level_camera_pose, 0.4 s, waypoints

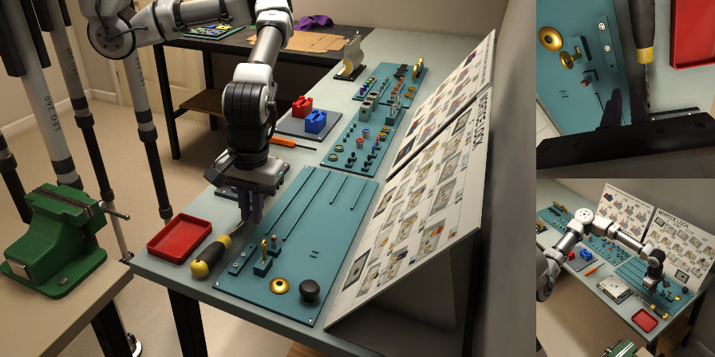R -39 475 582, 0 100 0, -92 0 40, 13. Camera 529, -1 56 83, 100 2 0
R490619396500600500408500540013

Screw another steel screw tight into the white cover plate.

R487621381500600500400500509013
